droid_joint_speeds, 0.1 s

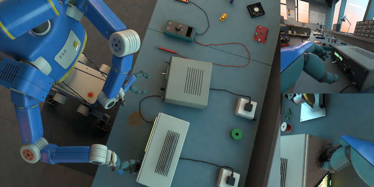R joints 17 51 -8 109 41 -72 149, 634 -329 114, 77 52 -37, 7 -64 -77, 17, tips 14 28 124, 21 62 126, 4 59 125. L joints 107 1 -121 93 -92 109 46, 499 47 92, 75 35 -56, 25 -94 -25, 60, tips 15 -9 124, 21 -85 125, 4 -85 125. Torso joints 550. Base. Camera 634 -277 1374, -11 20 -97, 90 44 -1

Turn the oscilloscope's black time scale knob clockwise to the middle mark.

[-0.11, -0.13, 0.30, -0.22, 0.65, 0.16, -0.13, 0.97, 0.000, 0.000, 0.000, 0.000, 0.000, 0.000, 0.000, 0.000, 0.000, 0.00, 0.00, 0.00, 0.00, 0.00, 0.00, 0.00, 0.37, 0.000, 0.000, 0.000, 0.000, 0.000, 0.000, 0.000, 0.000, 0.000, 0.000, 0.000, 0.000, 0.00]
